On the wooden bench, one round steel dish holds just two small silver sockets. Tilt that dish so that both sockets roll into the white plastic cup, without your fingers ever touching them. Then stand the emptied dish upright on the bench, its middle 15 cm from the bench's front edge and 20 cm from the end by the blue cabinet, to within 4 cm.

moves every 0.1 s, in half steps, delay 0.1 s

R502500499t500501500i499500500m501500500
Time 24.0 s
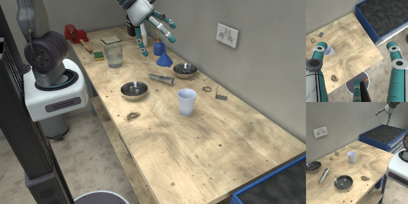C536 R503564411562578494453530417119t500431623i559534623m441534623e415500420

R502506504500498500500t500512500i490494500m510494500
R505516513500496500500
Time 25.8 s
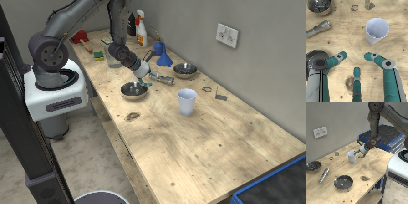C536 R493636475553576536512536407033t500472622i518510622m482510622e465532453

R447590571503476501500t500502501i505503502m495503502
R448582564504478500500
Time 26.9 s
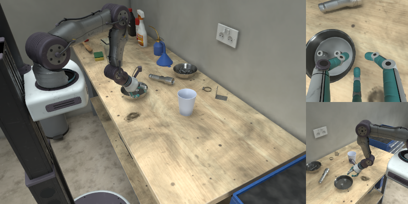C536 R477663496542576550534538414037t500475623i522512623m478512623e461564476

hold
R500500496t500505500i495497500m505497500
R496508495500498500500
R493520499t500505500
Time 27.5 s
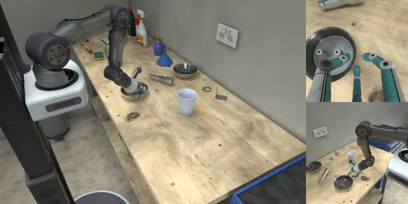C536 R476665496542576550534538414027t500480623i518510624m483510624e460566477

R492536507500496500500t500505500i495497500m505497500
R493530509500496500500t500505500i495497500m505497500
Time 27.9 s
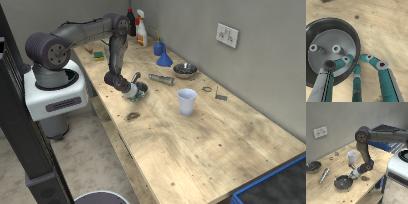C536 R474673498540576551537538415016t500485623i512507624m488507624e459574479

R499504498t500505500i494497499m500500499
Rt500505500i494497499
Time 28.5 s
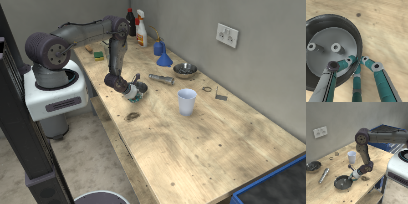C536 R474674499540576552537538415006t500490623i506503623m489506623e459576479

Rt500527480i472484470m529483473
R501498497i473484472m526485476
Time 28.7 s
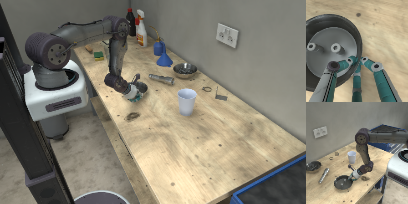C536 R474674499540576551537538415000t500491623i504502622m494503621e459576479

Rm527485474
Rt500525482
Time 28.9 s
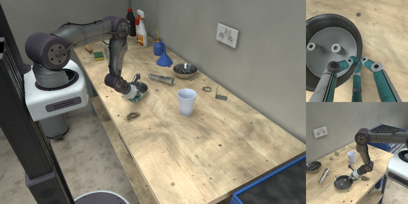C536 R474675499540576551537538415000t500492623i503502621m495503621e459576479

R499492498
R499486498
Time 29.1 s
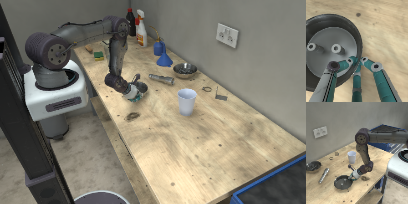C536 R474675499540576551537538415000t500492623i503502621m495503621e459576479

R501476497i473485472
R501468497
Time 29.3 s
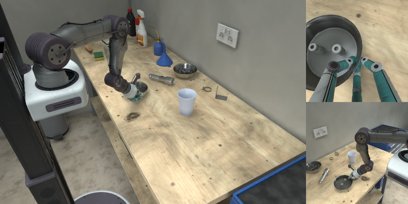C536 R474673499540576551537538415000t500492623i503502621m495503621e459574479

R498460496t500526481
R498456496
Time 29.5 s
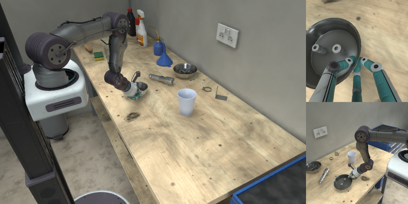C536 R474671499540576551537538415000t500491623i503501621m495503621e459571479

R499462498502500499500
R497474499
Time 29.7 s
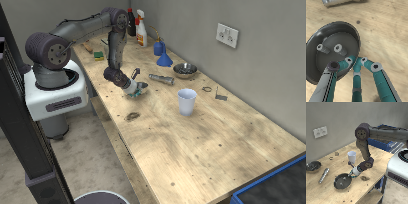C536 R474666499540576551537537415000t500490624i502501621m495503621e459566478

R497486499
hold
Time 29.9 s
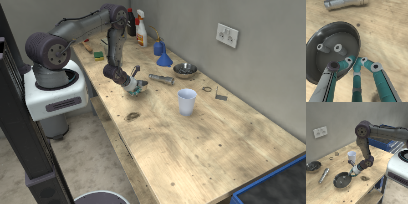C536 R474663499540576551538537415000t500490624i502501621m495503621e459564478

R497496499
R497496499503500501500
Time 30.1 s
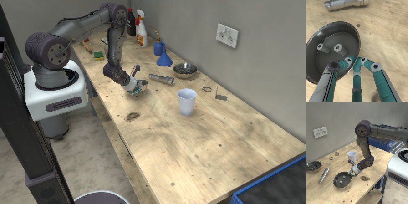C536 R474662499540576551538537415000t500490624i502501621m495503621e459563478

R499494498
R508488499503502501500
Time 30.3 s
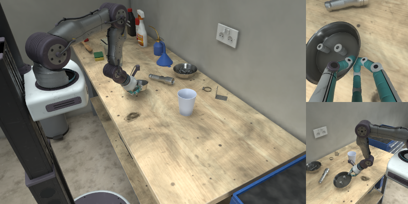C536 R474662499540576551537538415000t500490624i502501621m495503621e459563478

R523476497502504499500
R543458493501506497500
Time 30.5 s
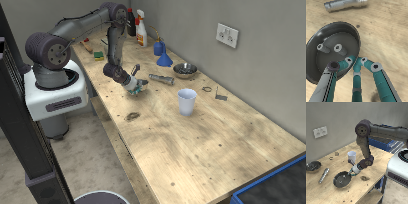C536 R475661499541576551537538415000t500490624i502501621m495503621e459562478

R563442490498508496500
R580430485495506493500
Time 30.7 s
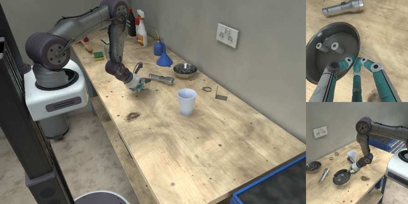C536 R479658499543576550535537414000t500490624i502501621m495503621e460558475

R591424480491502489500
R596424472488500486500
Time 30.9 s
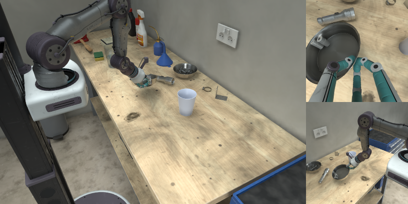C536 R488650497546576547534534412000t500490624i502501621m495503621e463550470

R596426465485496484500
R596428461482492483500
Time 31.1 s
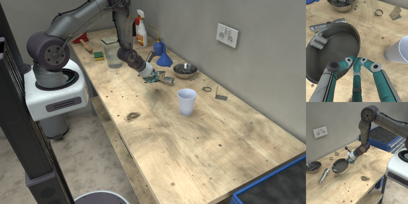C536 R499643495550576543536527411000t500490624i502501621m495503621e464543464

R597432456480490482500
R595436448476486479500
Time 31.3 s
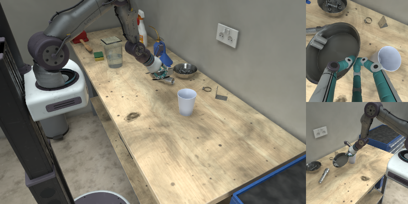C536 R510635491553575539540518410000t500490624i502501621m495503621e466537458

R593440443472482479500
R589446438468478481500
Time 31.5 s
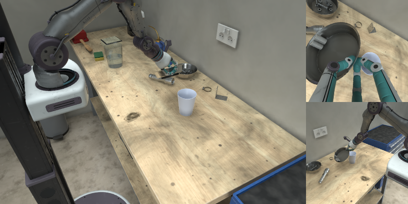C536 R520628486557575534545507411000t500490624i502501621m495503621e467534453

R584452436466474479500
R576462437464472480500
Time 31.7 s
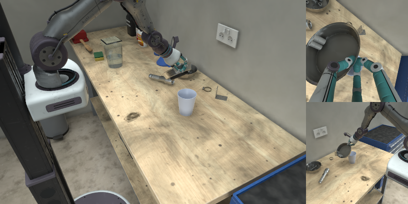C536 R531623479560574530552492415000t500490624i502501621m495503621e468532448

R568472438465472482500
R556482442465472484500
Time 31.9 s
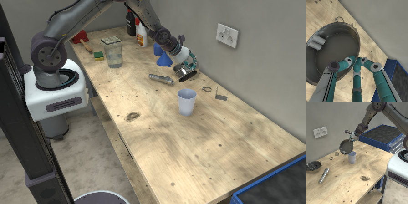C536 R539619473563574526560476423000t500490624i502501621m495503621e470532444

R548488448466474486500
R537492459472476490500
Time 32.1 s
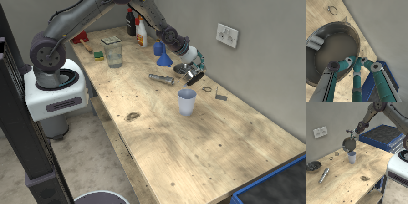C536 R546617467565573522565462434000t500490624i502501621m495503621e472534441

R524496469477482492500
R513498479487488495500
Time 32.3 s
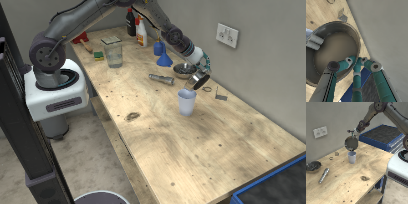C536 R551616462566573520569453445000t500490623i502501621m495503621e474535438

R507498486492492497500
hold
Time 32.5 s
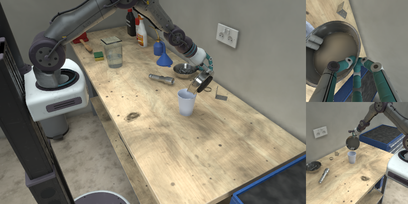C536 R553616460566572519570448452000t500490623i502501621m495503621e475536437

R498496496
R497496499500500500500
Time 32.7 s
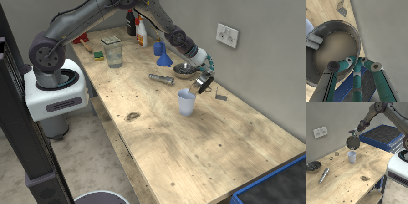C536 R553616459567572518571446454000t500490623i502501621m495503621e475536437

hold
hold
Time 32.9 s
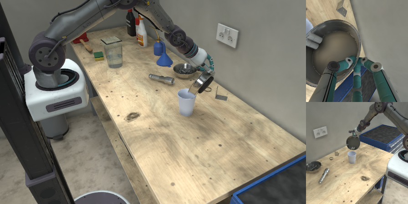C536 R553616459567572518571446454000t500491623i502501621m495503621e475536437

R496496502499496498500
R496496506495492493500
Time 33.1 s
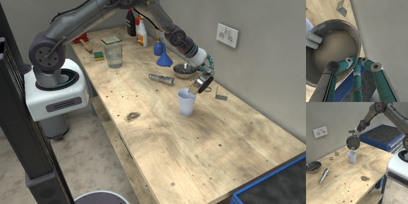C536 R553616459567572518571446454000t500491623i502501621m495503621e475536437

R493496516491484489500
R492496523489480483500
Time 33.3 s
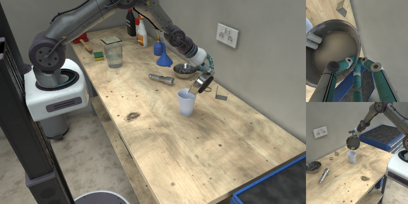C536 R553616460567571519571445456000t500491623i502501621m495503621e475536437

R491496525488478481500
R487496527487478479500
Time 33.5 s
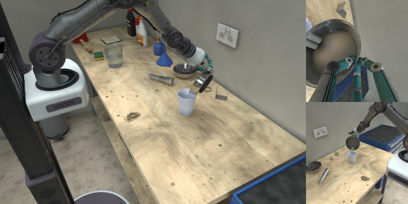C536 R553616463571567521570437465000t500491623i502501621m495503621e474536439

R484494524489480479500
R484494519489482479500
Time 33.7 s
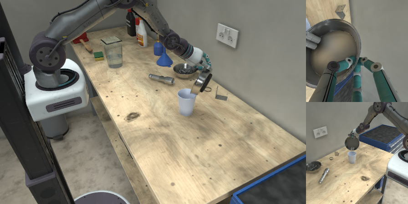C536 R552616466574563524567431475000t500491623i502501621m495503621e474536440

R484494515489484479500
R483496511491486478500
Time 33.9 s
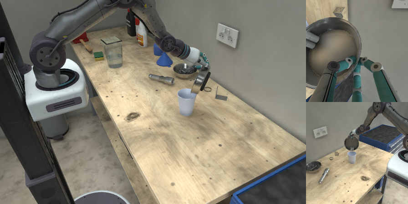C536 R551615468577559526564426480000t500491623i502501621m495503621e474536441

R484496509491488478500
R487496505491488478500
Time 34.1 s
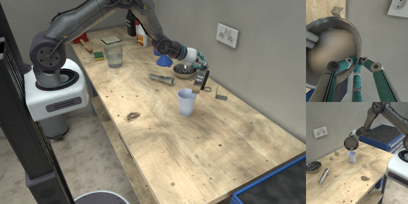C536 R549615470580552529557418488000t500491623i502501621m496503621e474537442

R488496503493490477500
R488496503493490477500
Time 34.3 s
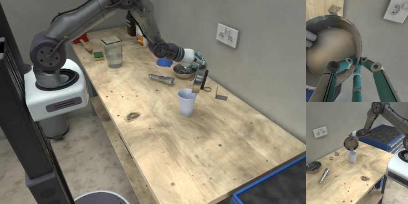C536 R548614471583547531552415492000t500491623i502501621m496503621e474538443

R486496503493492477500
R484496502493492477500
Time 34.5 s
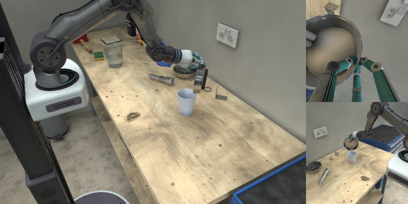C536 R546614471586539533542409498000t500491623i502501621m496503621e475540444

R481496501493492477500
R477498503495492476500
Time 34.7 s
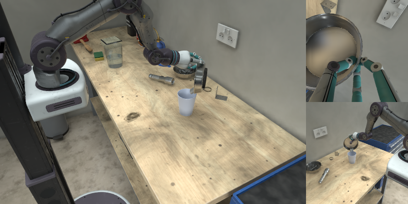C536 R545613472588532534534406501000t500491623i502501621m496503621e475542444

R476500504495494476500
R477500503495494478500
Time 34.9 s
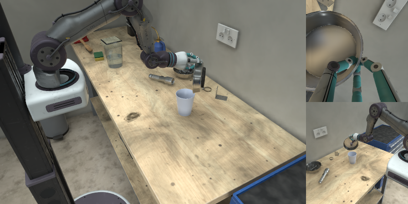C536 R543613473590525536526403504000t500491623i502501621m496503621e476544445

R483500500496496484500
R488500498498498490500
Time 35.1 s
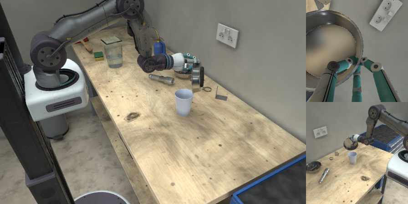C536 R540613473591519538517402507000t500491623i502501621m496503621e477547447

R493498499500498494500
hold
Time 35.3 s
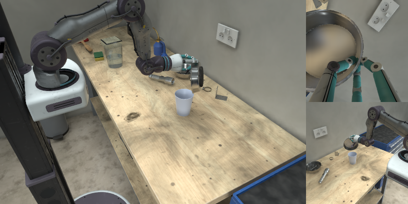C536 R539613474591516538514401508000t500491623i502501621m496503621e477548447

hold
hold
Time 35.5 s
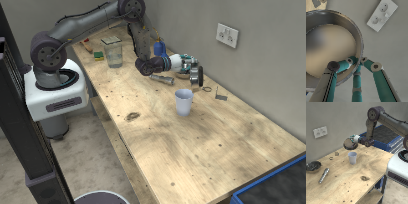C536 R539613474591515538512401508000t500491623i502501621m496503621e478549447

hold
hold
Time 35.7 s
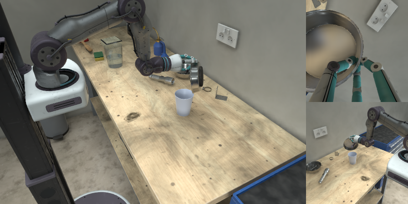C536 R539613474591515538512401508000t500491623i502501621m496503621e478549447

R500496494
hold
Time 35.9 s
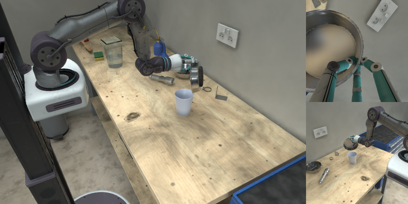C536 R539613474591515538512401508000t500491623i502501621m496503621e478549447

R498498494
hold
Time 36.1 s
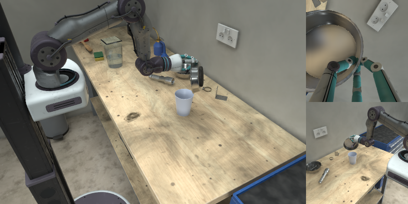C536 R539613473591515538512401508000t500491623i502501621m496503621e478548447

R498498496499500498500
R500496496500500500500
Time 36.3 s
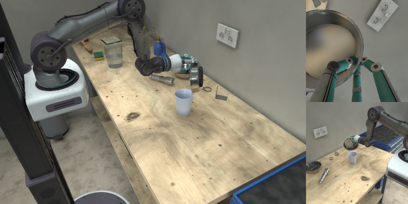C536 R539613473591515538512401508000t500491623i502501621m496503621e478549447

R500494489506502504500
R498490479512506508500
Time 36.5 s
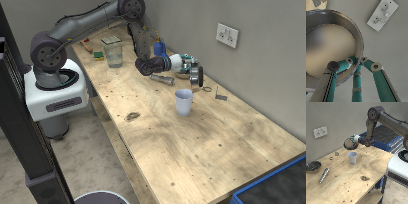C536 R539613473591515538513401508000t500491623i502501621m496503621e478548447

R498484462521510515500
R497482445531516522500
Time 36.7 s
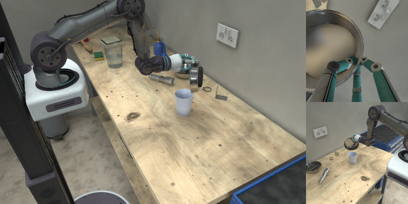C536 R539612471592517536517402502000t500491623i502501621m496503621e477547446

R497484430539522527500
R494488422543526530500
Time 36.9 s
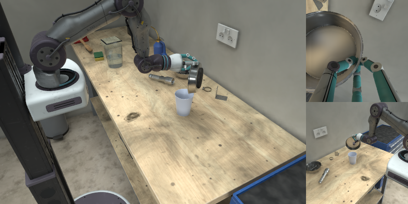C536 R538610464592521532526404488000t500491623i502501621m496503621e477543443

R493496419544530529500
R490504418545532527500
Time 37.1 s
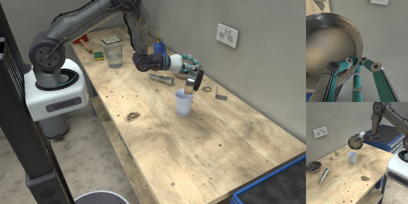C536 R538610456593527526535412469000t500491623i502501621m496503620e476539439

R486512419547534524500
R482518419547536524500
